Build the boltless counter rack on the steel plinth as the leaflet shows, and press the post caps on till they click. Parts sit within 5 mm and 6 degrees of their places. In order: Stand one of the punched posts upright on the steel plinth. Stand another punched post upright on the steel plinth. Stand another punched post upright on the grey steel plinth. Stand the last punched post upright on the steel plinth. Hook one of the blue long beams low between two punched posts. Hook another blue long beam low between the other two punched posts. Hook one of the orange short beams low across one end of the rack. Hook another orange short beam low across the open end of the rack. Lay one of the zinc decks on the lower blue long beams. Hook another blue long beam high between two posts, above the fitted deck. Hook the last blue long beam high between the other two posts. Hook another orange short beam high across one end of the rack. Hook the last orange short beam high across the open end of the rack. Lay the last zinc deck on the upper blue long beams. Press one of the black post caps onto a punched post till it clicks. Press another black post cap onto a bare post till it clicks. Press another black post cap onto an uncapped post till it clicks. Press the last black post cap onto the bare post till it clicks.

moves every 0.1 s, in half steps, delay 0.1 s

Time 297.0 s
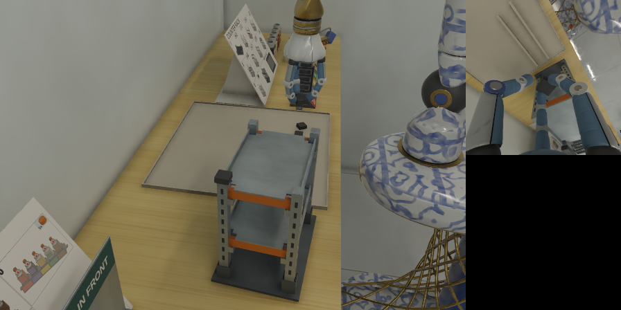C534 R537612479500600501519501402030t500472647i518507650m480507650e615529489

R487500389497518501500
R487500389497520501500
R487500387497520501500
R487500387497520501500
R487498389497520501500
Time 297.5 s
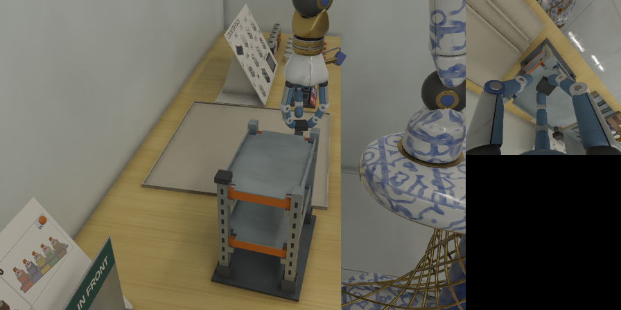C534 R534612448500600501501501400030t500472647i518507650m480507650e601532490

R487496387498520499500
R486494387497520501500
R485494388497520501500
R488494390497522501500
R488496395499520502500
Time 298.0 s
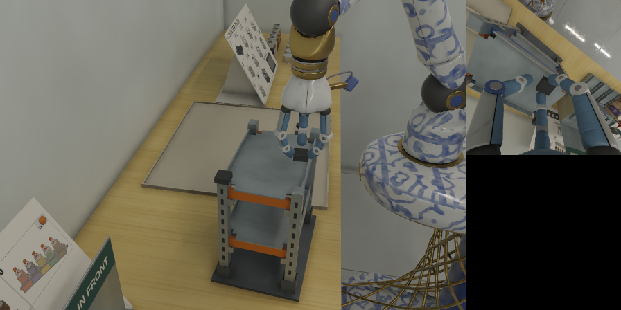C534 R530610417501600500481500402030t500472647i518507650m480507650e583541478

R490508420499514502500
R494522448497510501500
R496516476
hold
R500500500
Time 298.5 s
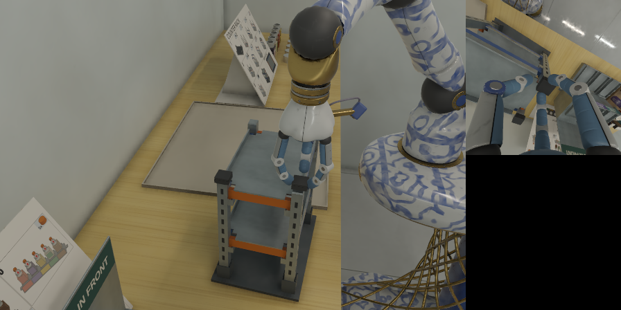C534 R528613404500600500473500404030t500472647i518507650m480507650e577547470

hold
hold
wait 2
R499502502502500501500
R497506501504502502500
R497508501504502502500
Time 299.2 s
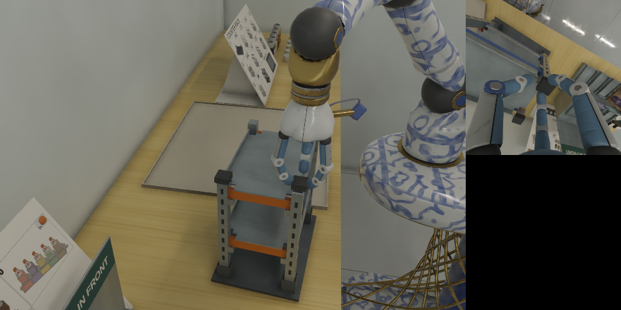C534 R528614405500600501473501404030t500472647i518507650m480507650e577547469

R499508502
R499510502
R500510500
R500510500
R500510500
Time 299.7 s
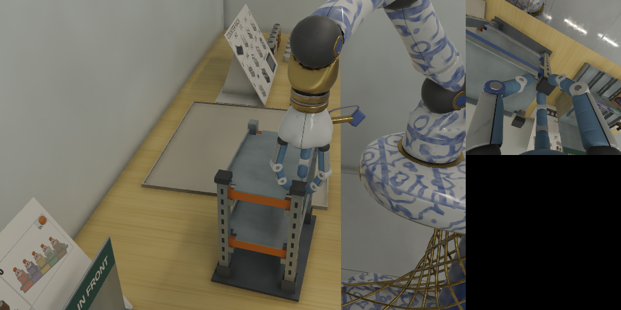C534 R528617405499600502472502404030t500472647i518507650m480507650e577547469

R500510500
R500510500
R500510500
R500500500
hold
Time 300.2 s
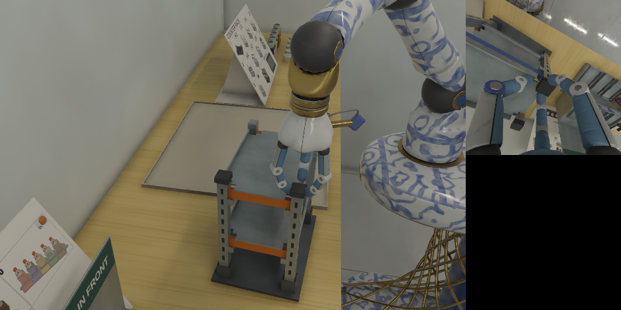C534 R528618405499600502472501404029t500472647i518507649m480507650e577547469

hold
hold
R499502502
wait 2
Ri492499498m508499498
Ri499500500m501500500
Rt500499500i501500500m499500500
Rt500498500i501501500m499501500
Rt500497500i501502499m498502499
Rt500496500i502502499m498502499
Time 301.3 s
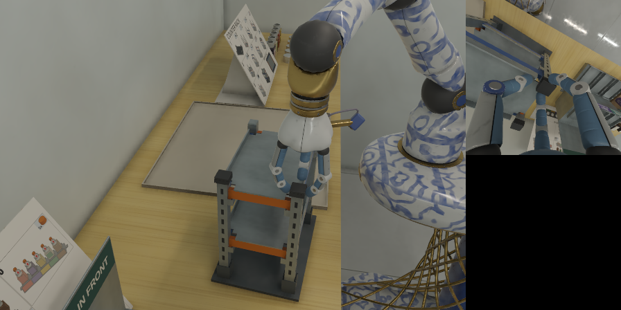C534 R528618405499600502472501404033t500470647i520507650m478507650e577547469

Ri503503499m497502499
Rt500500499
Rt500503500m499502500
Rt500504500i503503499m498504499
Rt500505500i501503498m501504498
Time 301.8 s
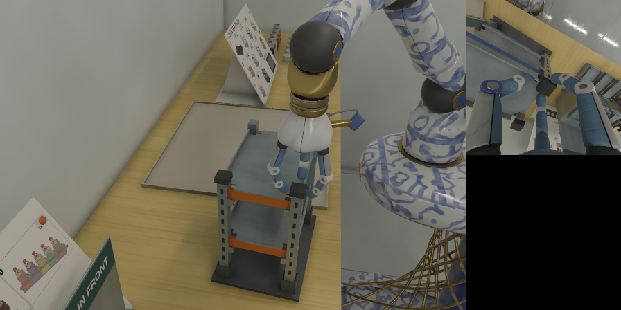C534 R528618405499600502472501404038t500470647i523510649m476510649e577547469

Rt500505500i500502498
Ri498501499m502501498
R502492501t500499500i501502499m499502499
R502480501i501502500
R501464507500504500500
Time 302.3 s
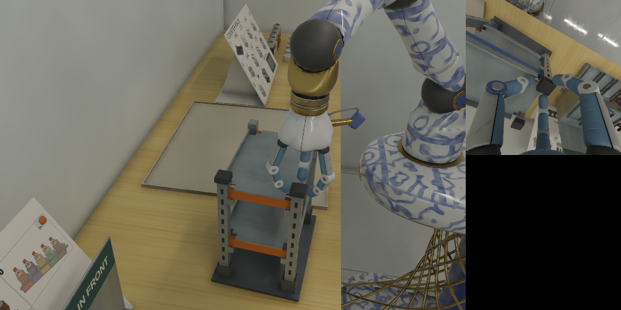C534 R528616405499600502472501404038t500473646i523513646m476514647e577547469

R505448522500516500500
R508440548500532500500
R513440575500548500500
R516452596501552498500
R518470606501544498500
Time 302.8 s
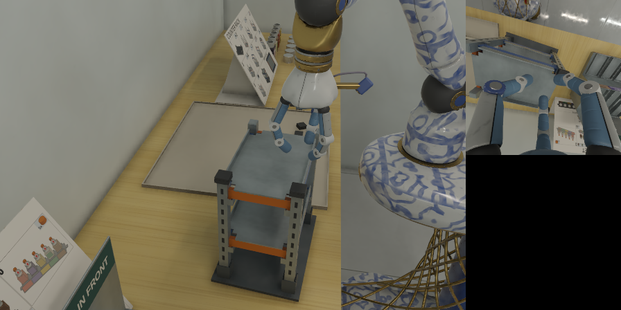C534 R531602420499600502443501418040t500472646i524514647m476514647e588538478

R518484611500534500500
R517494612501526498500
R517498612501522498500
R516500614501520498500
R518500615503520499500
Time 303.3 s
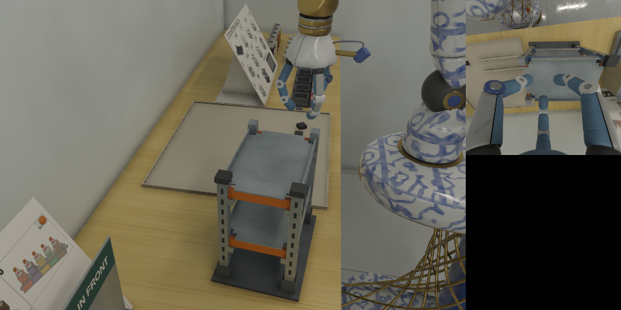C534 R536600451500600501424500435040t500472646i524514647m476514647e609530486

R518500615503520499500
R519500613503520499500
R519498613501520498500
R518498615500520500500
R516500614502520501500
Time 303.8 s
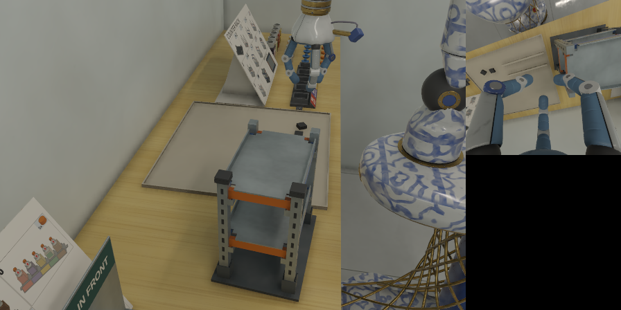C534 R541599482500600500413500451040t500472646i524514647m476514647e622528487

R517500612503520499500
R518500615503520499500
R518500615503520499500
R517500612501520498500
R517500612501520498500
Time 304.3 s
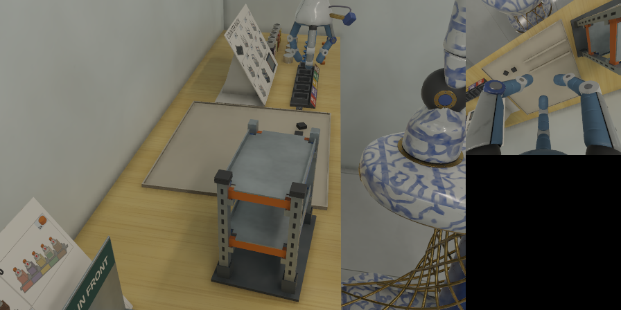C534 R546599513500600500405500468040t500472646i524514647m476514647e624528489

R518500615503520499500
R517508612502522501500
R515526607502522501500
R513552593503522499500
R511578570503522499500
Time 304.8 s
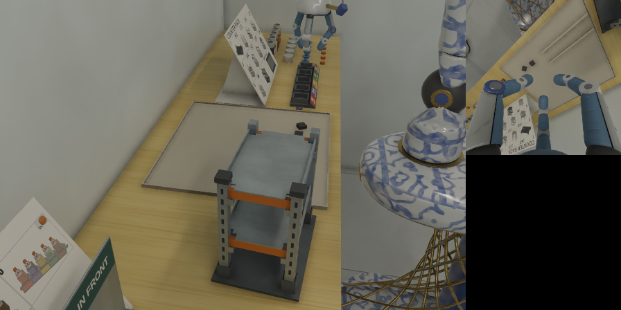C534 R551605542500600500401500488040t500472646i524514647m476514647e617529496

R508598548502520501500
R504608533502518501500
R503612526502518501500
R502612523502518501500
R504612524502518501500
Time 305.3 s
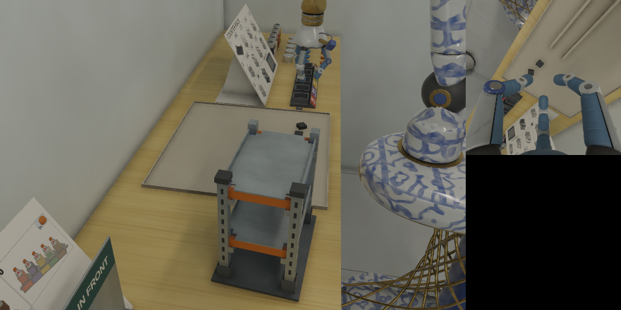C534 R553634552501600500400501506040t500472646i524514647m476514647e607532505

R504612524502516501500
R502612523502516501500e452530554
R502612523502518501500
R504604520502516501500
R501584516501512503500
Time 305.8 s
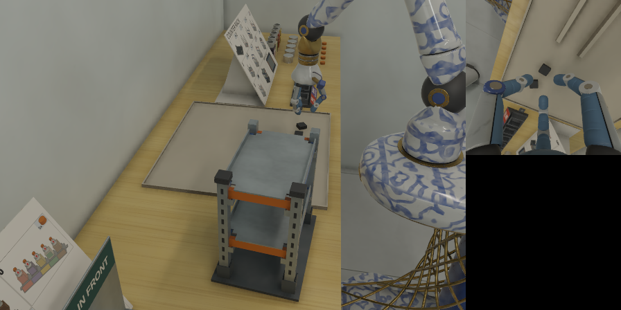C534 R554664558501600500402501522040t500472646i524514647m476514647e593541519

R501558512501508503500
R502528505
hold
R499500497500500500500
hold
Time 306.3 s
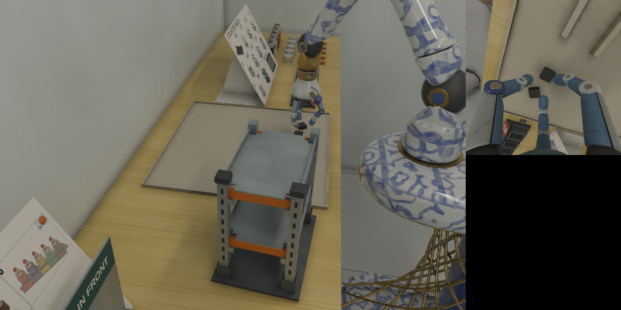C534 R554671560500600500403500525040t500472646i524514647m476514647e590544523

hold
hold
hold
R501516498
R502532496
R502536496
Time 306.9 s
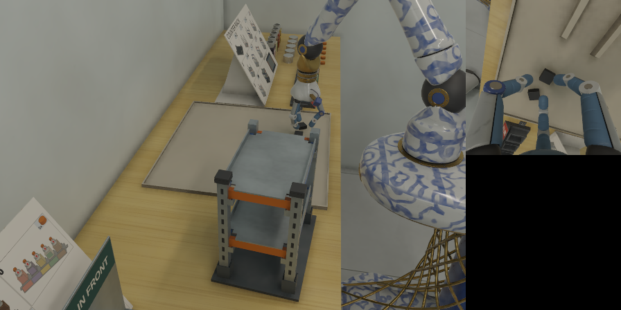C534 R554675559500600500403500525040t500472646i524514647m476514647e588546525

R501530498
R501526498
R500524500
R500516500
hold
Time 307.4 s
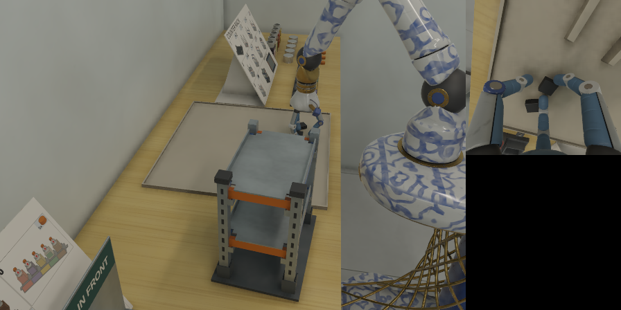C534 R554682559500600500403500525040t500472646i524514647m476514647e585550528

hold
hold
R500498500501500498500i491494501m509494501
hold
Ri490494500m510494500
Ri488494498m512494498
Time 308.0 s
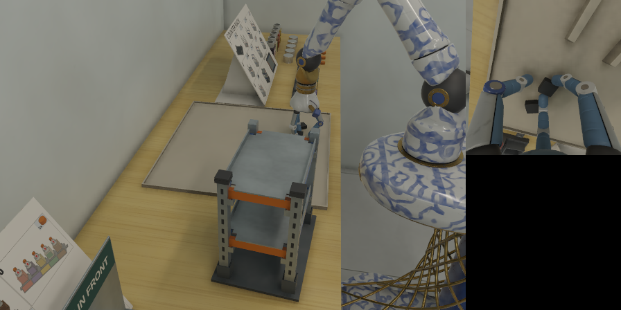C534 R554682559501600501403501525032t500472646i520510648m480510648e584550527

Ri485494496m514495497
Rm515496496
Ri485497495
hold
hold
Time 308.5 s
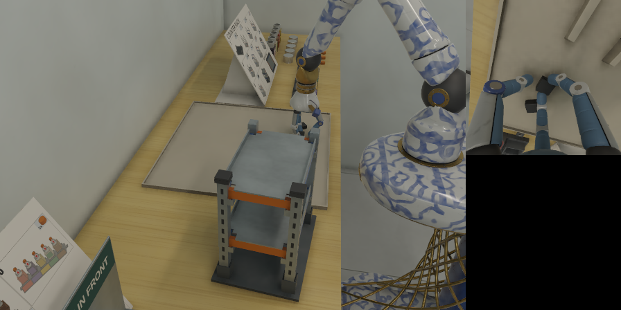C534 R554682559501600501403501525029t500472646i519506649m481507650e584550527

R500488500
R500472500499500502500
R501450498
R501432498500498500500
R499414493498494499500
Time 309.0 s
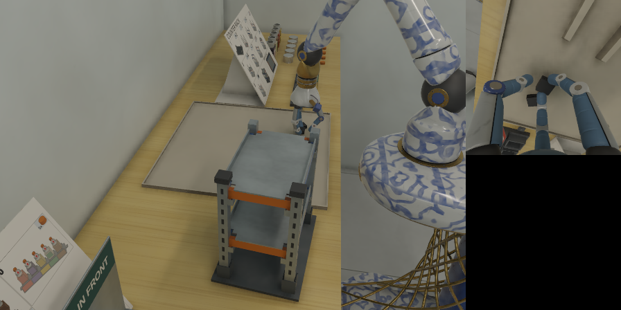C534 R554674559500600501403500525030t500472646i519507649m481507650e590544523

R494402488498488499500
R492392485500482500500
R491388482500478500500
R492384480498476499500
R490384480499476497500
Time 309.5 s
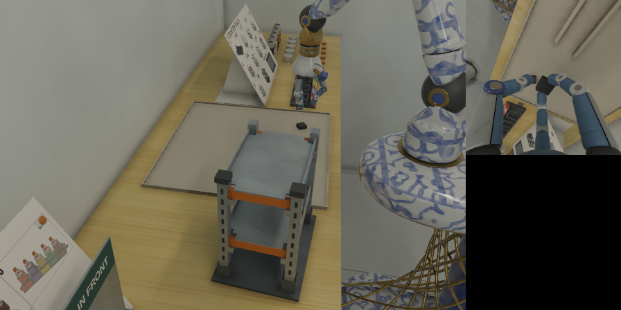C534 R553645555499600501401499511030t500472646i519507649m481507650e604534509

R488384479499476497500
R484388473498474499500
R477404451498470499500
R468424429499468497500
R456454410499466497500
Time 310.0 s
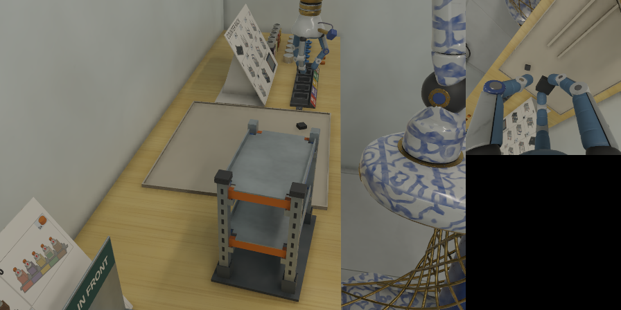C534 R548616545500600501401500486030t500472646i519507649m481507650e613530499

R449482398500466500500
R448496395500466500500
R449500394498466499500
R449500394497462501500
R449500394497458501500
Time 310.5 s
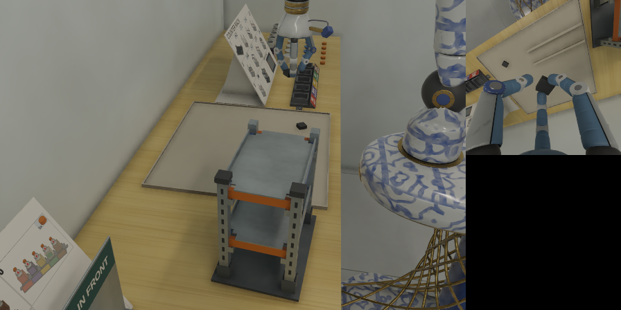C534 R534612518501600501411501455030t500472646i519507649m481507650e610530495

R452500393498456499500
R449500394498452499500
R448496395499450502500
R451494394499448502500
R451492394497450501500
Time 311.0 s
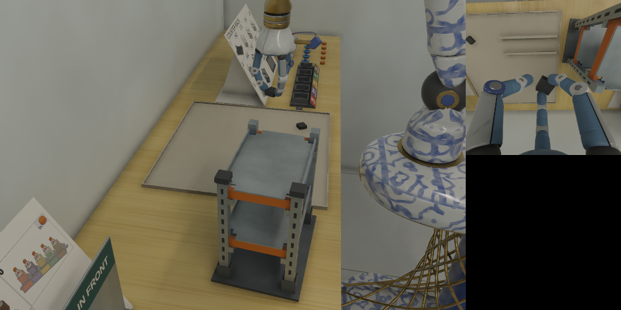C534 R520612489501600502440502420030t500472646i519506649m481507650e598533494

R451492399497452501500
R463506420499462502500
R478518449499474502500
R490514475
R496504494
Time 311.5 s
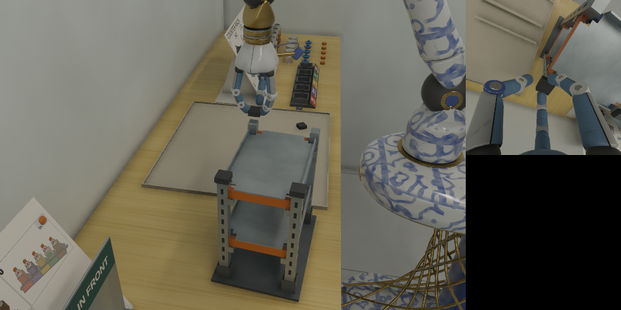C534 R510613468501600501471501404030t500472646i519507649m481507650e587538491

R500500500500500500500
hold
R499500502
hold
hold
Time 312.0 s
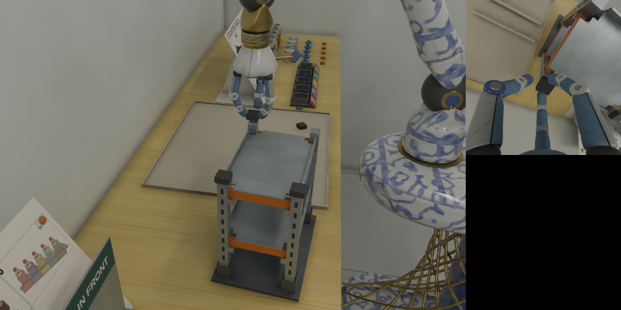C534 R510613467501600501471501404030t500472646i519506649m481507650e587538491

hold
R500502500
R500506500504504502500
R498510499504506502500
R499510497504504502500
R498510499502502501500
R500510500
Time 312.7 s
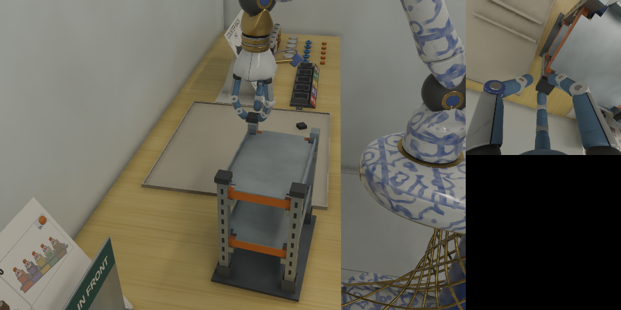C534 R510615467500600503468503405030t500472646i519506649m481507650e586538491

R500510500
R500510500
R500512500
R500512500
R500510500
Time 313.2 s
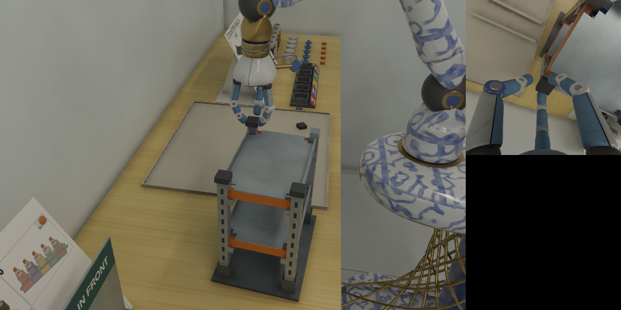C534 R510618467499600503468503405029t500472646i518506649m481507650e586538491

R499498502
R499498502
hold
hold
hold
